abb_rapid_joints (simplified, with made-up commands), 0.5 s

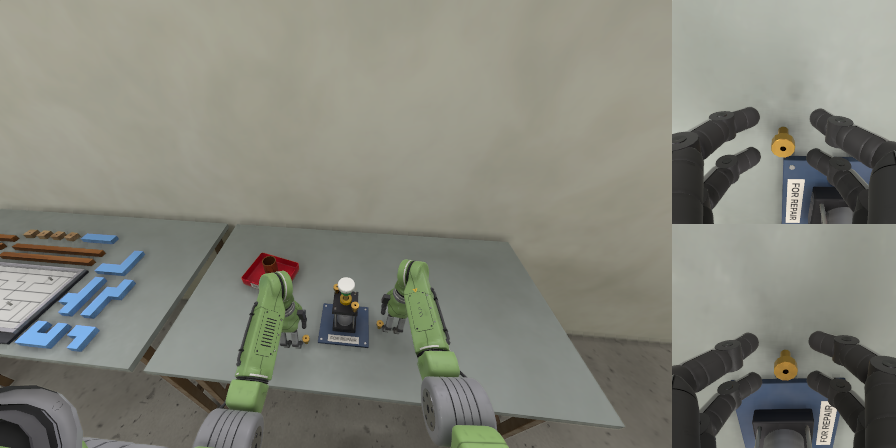R joints -4 5 46 41 150 112 -32, 558 -133 57, 0 12 -99, -100 0 0, 39, tips 18 -27 146, 18 27 147, -18 27 147, -18 -27 146. L joints 1 -8 39 71 142 127 -45, 481 173 57, 0 -12 -99, 100 -1 0, 39, tips 18 27 147, 18 -27 147, -18 -27 146, -18 28 146. Torso joints 837. Base. Camera 119 8 844, 76 7 -64, 10 -100 0
T_ROB_R: MoveAbsJ [-4.0,5.3,46.1,41.4,150.4,112.2,-32.1], v10, fine, tool0;
T_ROB_R: g_MoveTo 38.6;
T_ROB_R: Set_thumb [18.4,-27.1,146.5];
T_ROB_R: Set_index [18.4,27.5,146.6];
T_ROB_R: Set_middle [-18.4,27.0,146.7];
T_ROB_R: Set_ring [-18.4,-27.2,146.5];
T_ROB_L: MoveAbsJ [0.7,-8.4,39.3,70.7,142.0,126.9,-44.6], v10, fine, tool0;
T_ROB_L: g_MoveTo 38.7;
T_ROB_L: Set_thumb [18.5,27.5,146.7];
T_ROB_L: Set_index [18.4,-27.2,146.7];
T_ROB_L: Set_middle [-18.4,-27.4,146.2];
T_ROB_L: Set_ring [-18.4,27.7,146.4];
Set_torso [837.5];
Set_base [0.0,0.0,0.0];

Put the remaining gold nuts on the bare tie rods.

T_ROB_R: MoveAbsJ [-5.1,7.0,41.6,40.6,153.0,107.0,-28.8], v60, fine, tool0;
T_ROB_R: g_MoveTo 30.4;
T_ROB_R: Set_thumb [18.4,-23.2,145.2];
T_ROB_R: Set_index [18.4,23.4,146.2];
T_ROB_R: Set_middle [-18.4,22.0,146.3];
T_ROB_R: Set_ring [-18.4,-23.4,146.1];
T_ROB_L: MoveAbsJ [-0.8,-7.0,35.1,69.8,145.6,120.8,-40.0], v60, fine, tool0;
T_ROB_L: g_MoveTo 30.9;
T_ROB_L: Set_thumb [18.5,24.1,147.2];
T_ROB_L: Set_index [18.4,-23.2,147.3];
T_ROB_L: Set_middle [-18.4,-23.8,146.8];
T_ROB_L: Set_ring [-18.4,23.9,147.0];
